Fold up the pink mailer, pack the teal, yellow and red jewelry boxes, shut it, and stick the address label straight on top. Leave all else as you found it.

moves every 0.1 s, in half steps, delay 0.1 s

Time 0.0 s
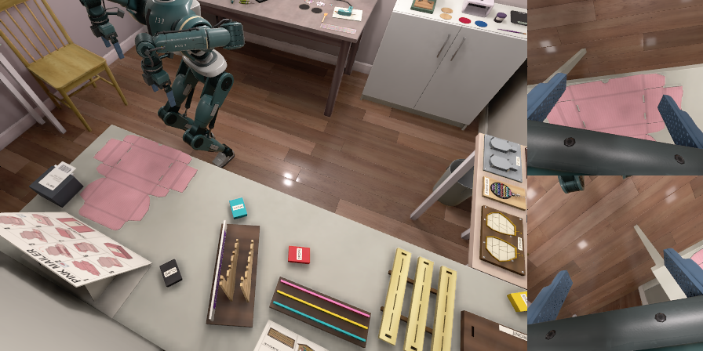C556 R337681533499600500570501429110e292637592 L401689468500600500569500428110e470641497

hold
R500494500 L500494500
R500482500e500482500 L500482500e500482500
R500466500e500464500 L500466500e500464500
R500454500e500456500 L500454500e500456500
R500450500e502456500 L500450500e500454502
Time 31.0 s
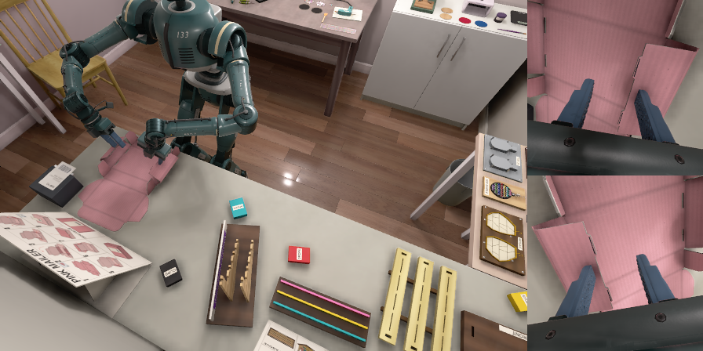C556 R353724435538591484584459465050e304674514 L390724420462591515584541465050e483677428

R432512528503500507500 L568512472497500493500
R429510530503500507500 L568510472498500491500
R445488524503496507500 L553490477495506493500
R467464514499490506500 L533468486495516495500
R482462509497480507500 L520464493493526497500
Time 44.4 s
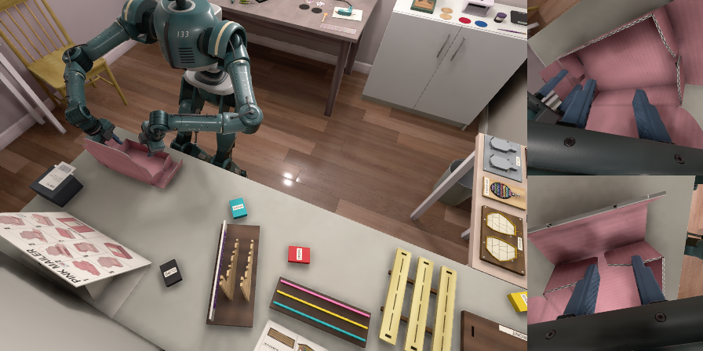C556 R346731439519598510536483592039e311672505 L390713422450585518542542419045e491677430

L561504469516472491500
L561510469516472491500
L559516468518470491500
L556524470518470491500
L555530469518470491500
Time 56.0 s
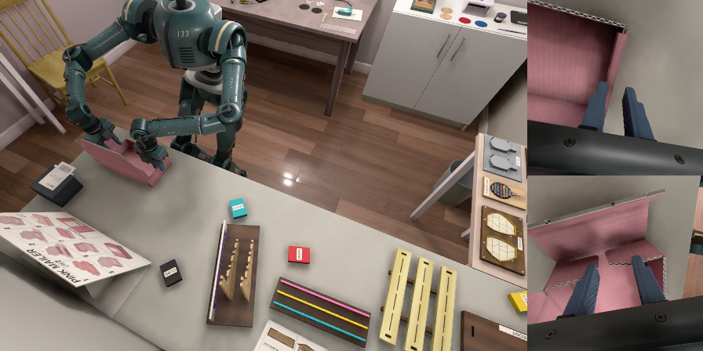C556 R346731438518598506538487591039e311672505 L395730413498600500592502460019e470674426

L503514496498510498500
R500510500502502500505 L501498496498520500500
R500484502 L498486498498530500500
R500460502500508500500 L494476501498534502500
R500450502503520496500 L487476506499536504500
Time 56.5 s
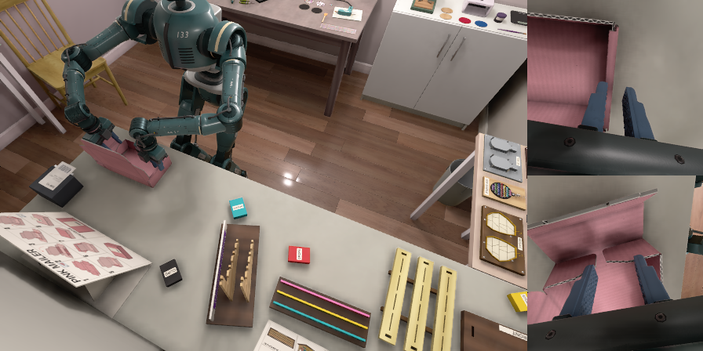C556 R346727438519598507541486590044e310671506 L395727413497600499582502442019e470672425

R499458504505528493500 L484480507499536504500
R498466502506532491500 L480486510499536504500
R492468500506534491500 L477492512499536504500
R486472499507534493500e490486510 L475496514499536504500
R480476500507534493500e490488508 L475498514497536506500
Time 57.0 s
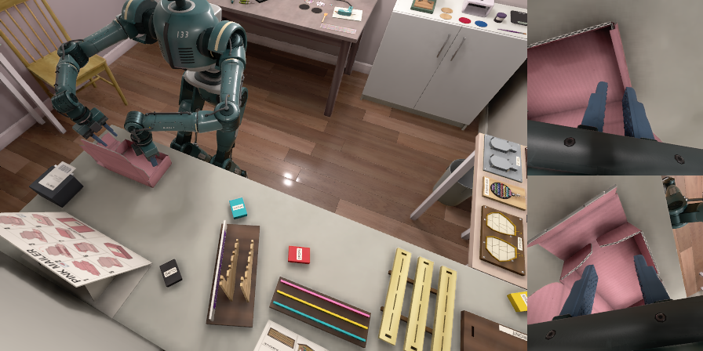C556 R344717439527596505562479575044e308668508 L390724415493600500560504420019e468671425

R473486501508534491500e489498516 L475500512497534506500
R469496504508534491500e486498520 L475502514499534504500
R468506506505534493500e483502523 L477506514499536504500
R468508508505534493500 L479510512499536504500
R470512509508534491500 L482514511499536504500e487502502
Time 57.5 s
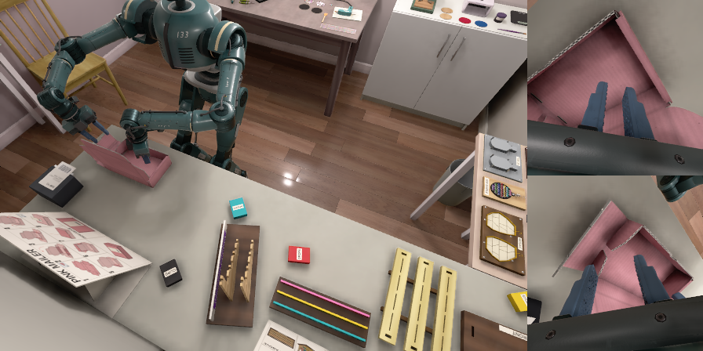C556 R336716440535593501583468546044e303667514 L383724419489599501526504403019e464672425

R470514509508534491500 L484522507499536504526e489504502
R470516511505534493500 L491526504499534504500e498506502
R472514511505534493500 L495528503499534504500
R472514511508534491500 L498528502497536504500
R472516511508534491500 L498530502497536504500
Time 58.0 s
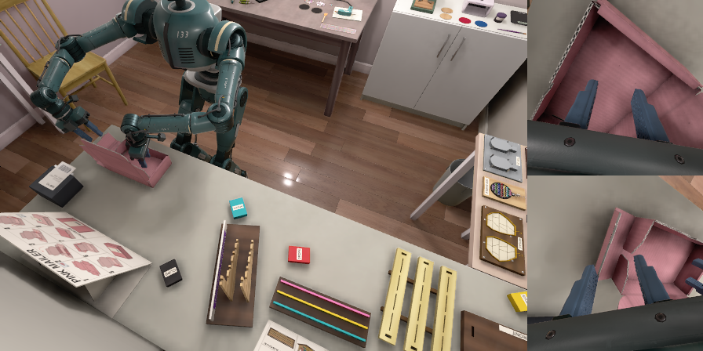C556 R327719443542590495590459515044e299670521 L380731421486599504491503400045e462674426

R472516511505534493500 L498528502499536504500
R473518511507534493500 L498528502499534504500
R473518511507534493500 L500534502499530504500
R473520511505534493500 L500538500499526504500
R476522510506534491500 L500538500500514502500
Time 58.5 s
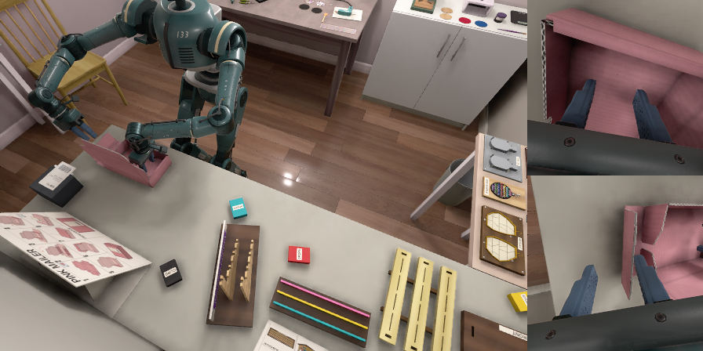C556 R320724446545588485586453482044e297673529 L380740421484598508462501408045e462678427

R480526507508532491500 L500536502
R494538501505522495500 L500524500
R507548493502512498500
R530530483
R545504478500502500500
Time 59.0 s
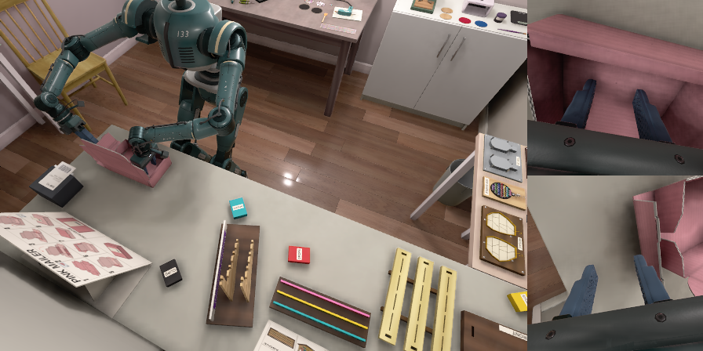C556 R321733445546587481579450465044e297677531 L380743421484598507460500408045e462680428

R547484476e504490480
R542478479
R541478479
R542484479
R545492478
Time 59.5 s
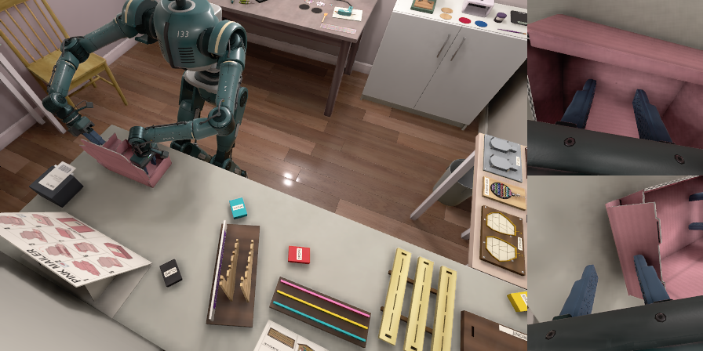C556 R332728440546587480579450465044e298675527 L380743421484598507460500408045e462680428

R545498476
R545506478
R543512477
R536520480
R527524485502500502496
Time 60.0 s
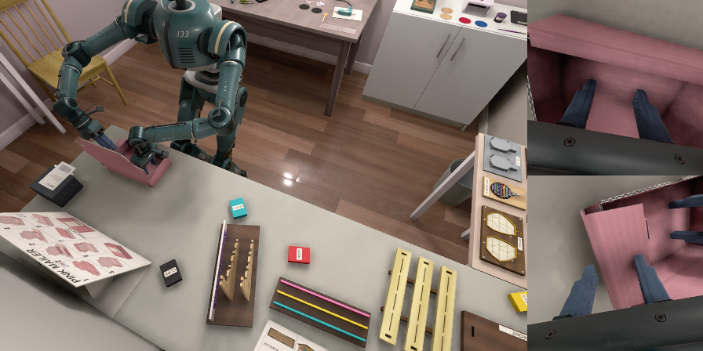C556 R345729435546587480580450465044e303677519 L380743421484598507460500408045e462680428

R516524491508500514500
R505518497514500525500
R500514498510500520500
hold
hold
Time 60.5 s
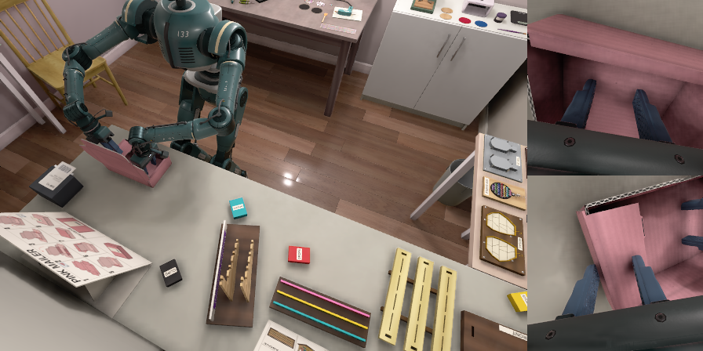C556 R347733434534593486585463463041e306676513 L380743421484598507460500408045e462680428

hold
R498502500
hold
hold
hold
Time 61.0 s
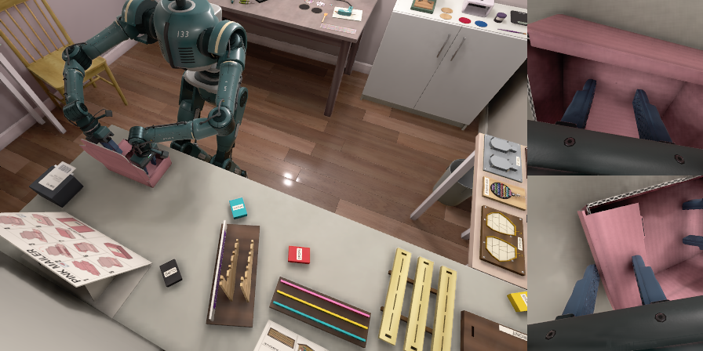C556 R347732434534593485585463463040e305676513 L380743421484598507460500408045e462680428

R499510496507498516497e510482478
R497516493515498529500
R495518493516500535500
R493520497516500535495
R494524499513500529500
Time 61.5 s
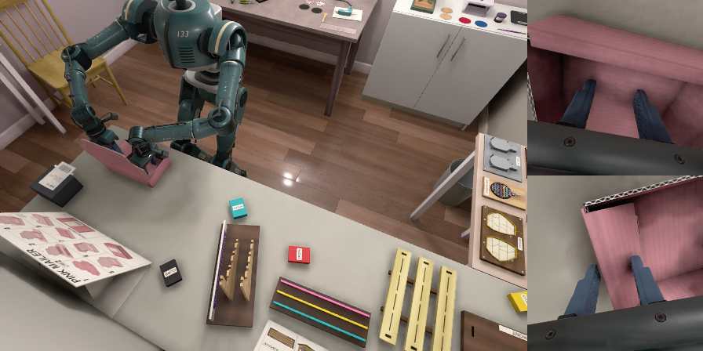C556 R347735433510599496592489461033e311671504 L380743421484598507460500408045e462680428

R494530499510500522500
R496530499
R496526499
R494518501
R489510502502500500491
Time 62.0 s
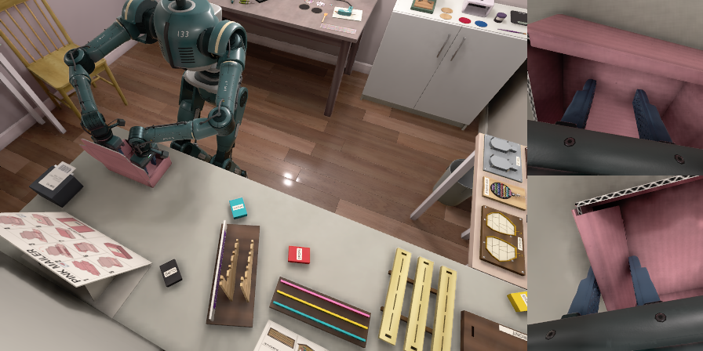C556 R346740433501600500592499461033e315672501 L380743421484598507460500408045e462680428

R489506504
R489506504502502502468
R487506504502502502500 L502520500
R487506504
hold
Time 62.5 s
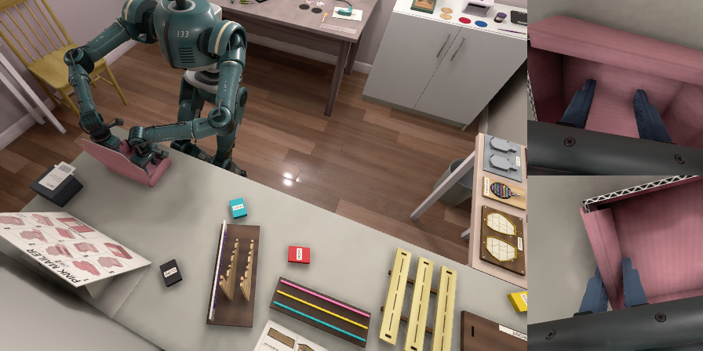C556 R344740434502600500592498461009e313672502 L380743421484598507460500408045e462679428

hold
hold
R496508499500500500512
hold
hold
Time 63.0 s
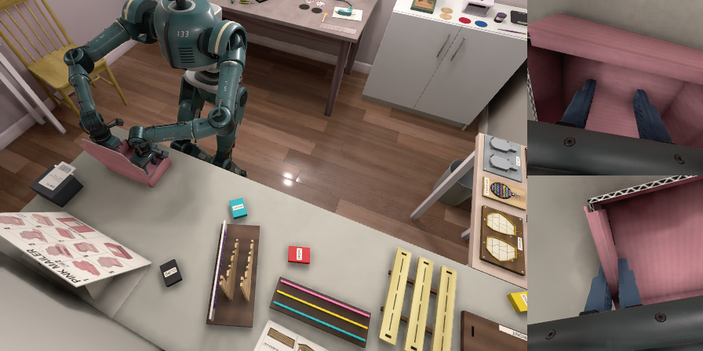C556 R344741434500600501592500461018e314672502 L380743421484598507460500408045e462680428

hold
R500492498
R500456498
R498422500e487458504
R496430501e489462502
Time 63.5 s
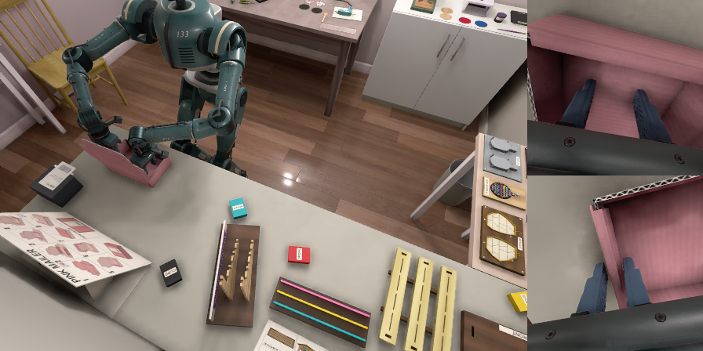C556 R344732434500600500592500461020e312667502 L380743421484598507460500408045e462679428

R491462502e491478506
R489492502
R489514502
R494532501
R496538499
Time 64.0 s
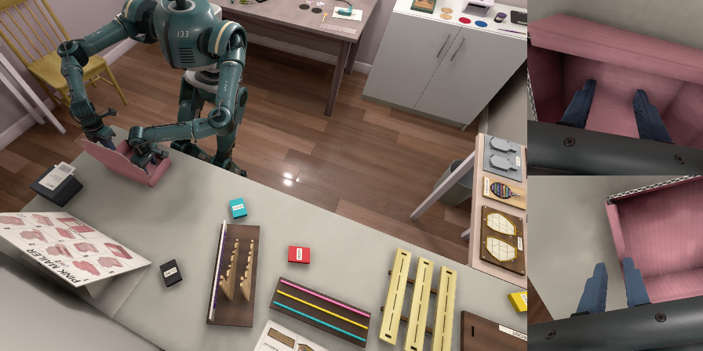C556 R342729435500600500592500461020e311666503 L380743421484598507460500408045e462680428

R498532498
hold
hold
R496530499
hold
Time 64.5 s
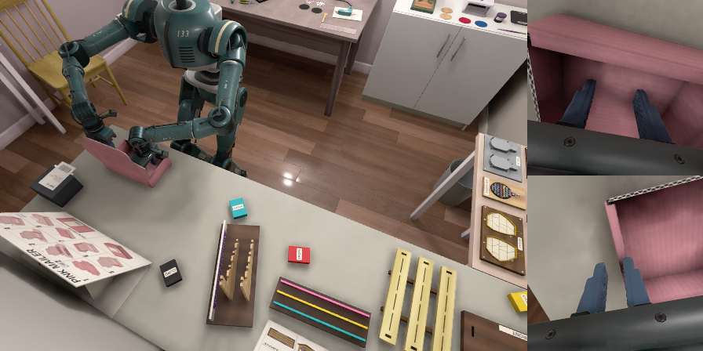C556 R342730435501600499592499461020e311666504 L380743421483598507460500408045e462680428

R496526499 L502516502
R499498506 L502488502
R502464513 L502452502
R504434531500494502500 L502414502
R500426553500486502500 L505400507e508450487
R492444564500474500500e463466548 L513414508500488502500e516454489
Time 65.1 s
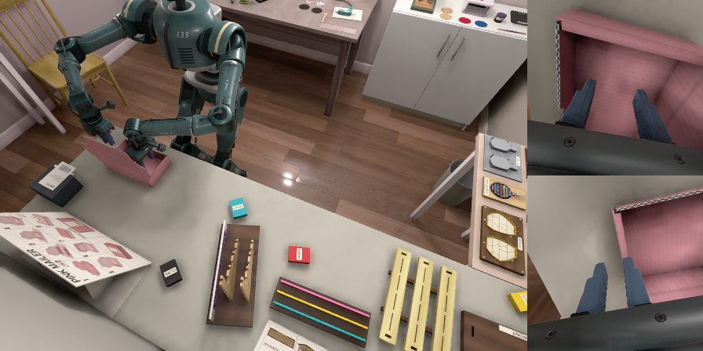C556 R342718442500600500594500465020e306661508 L380727422484598507460500408045e464673426

R484458566500466500500 L519432508498476502500
R479464567502462500500 L528444503498470502500
R479464567502462500500 L533452498497466504540
R479466567502462500500 L535456496497464504540
R479466567500462498500 L538458495497464504540
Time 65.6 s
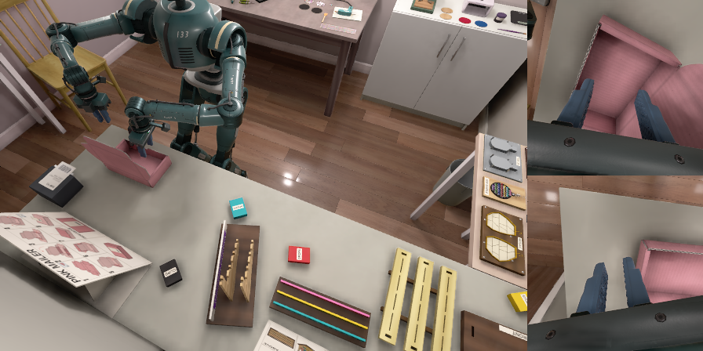C556 R337707460499600500600501500020e297656524 L388711422480598500488497401059e473666424

R479466567500464498500 L538456495497464504534
R479466567502464500500 L538458493497464504500
R478464565502462500500 L538458493497464504500
R479466567500462500500 L540458493498464502500
R479466567500464500500 L540460493500464502500
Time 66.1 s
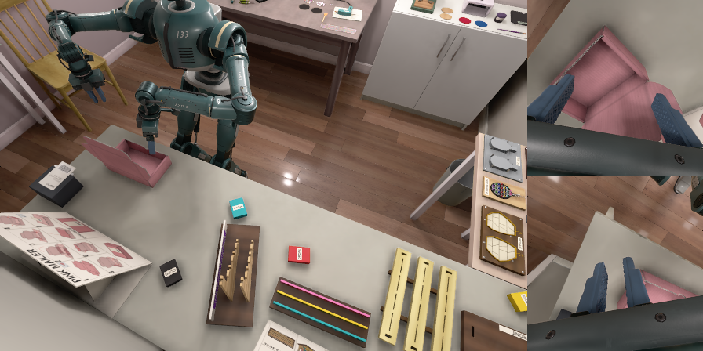C556 R330697479500600500594500535020e291653543 L399699421479597490523495403093e484661425

R478466565502464500500 L540460491497466504500
R480466565502462500500 L543464490497466504500
R479466567500462500500 L543464490497464504500
R479466567500462500500 L543464490497464504500
R479466567502462500500 L545466488498464502500e532480512
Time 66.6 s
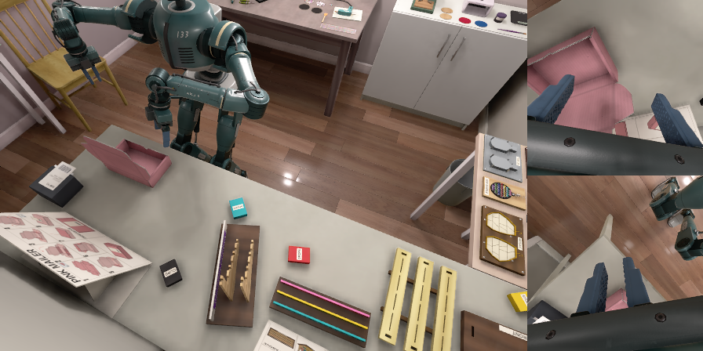C556 R324688498500600500575501566020e291652563 L410688418480596481555494416093e493656427

R478464565502462500500 L547468486498464502500e532476512
R478466565500464500500 L547468486497466504500e534486513
R480470561500466500500 L547470486497466504500e530488514
R484474552502470500500 L547472486497464504500
R490484531502482500500 L548472484497464504500
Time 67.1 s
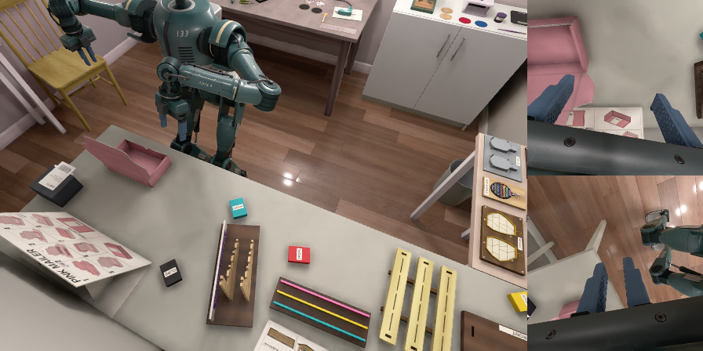C556 R319680513499600500552501585020e294651578 L422681415485595473578495437093e501652430

L548470484497464504500
L548470484498464502500
L546470484498464502500
L546470484497464504500
L547470486497466504500e523482517
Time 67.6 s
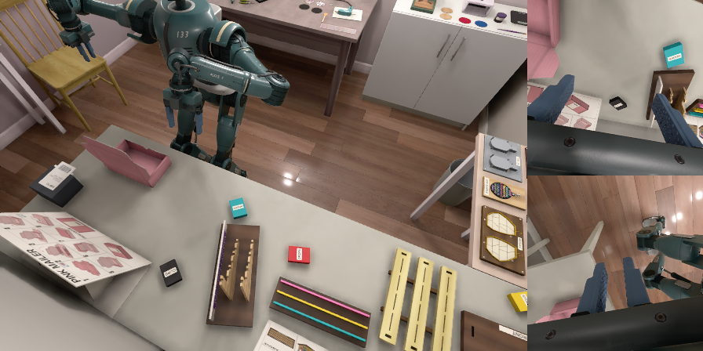C556 R318678516499600500547500588020e295652581 L437671410493594466596497471093e509650435

L549470487497466504500e525478519
L548470484497464504500e521484516
L548472484498464502500e519482516
R500500500 L548472484498464502500e517482515
L547470486497466504500e517484515
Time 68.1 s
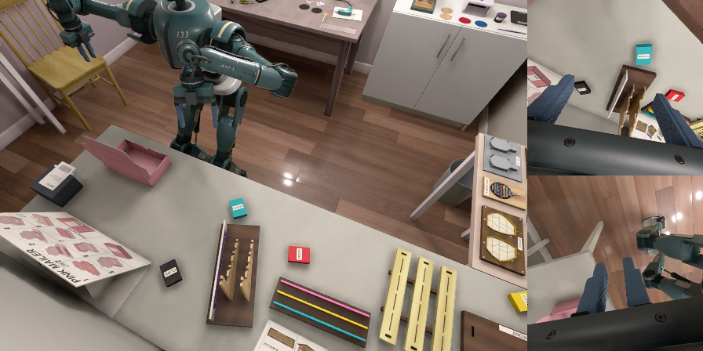C556 R318678516499600500548500588020e295652581 L450663406503593463600499505093e515644440

L541474487497468504500e517484515
L526484493498480502500
L509494498
hold
hold
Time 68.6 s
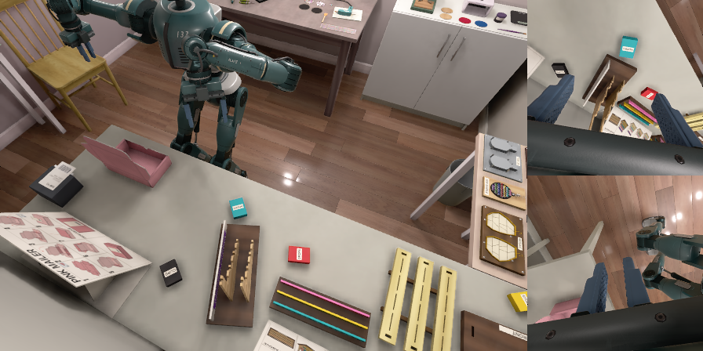C556 R318678516499600500548500588020e295652581 L456659404507592463598501520093e517642442

hold
B500502500
B501504501
B503508501
B504511501
B505514502
B506517502
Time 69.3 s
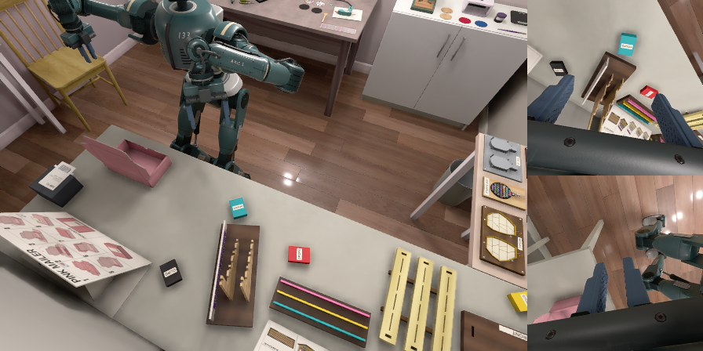C556 R321678512499600500547500588020e298652577 L459659401507592463598501520093e521642439

B508520502
B508523502
B509526503
B510528503
B511530503
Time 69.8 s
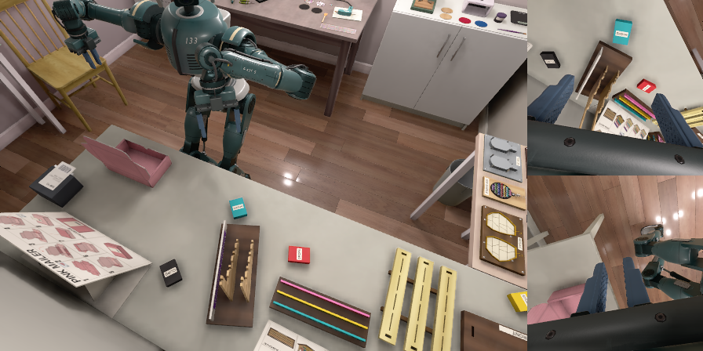C556 R330678502499600500546500589020e307652565 L470659392507592463598501521093e532642429

B511532504
B512534504
B512535504
B513536504
B513537504
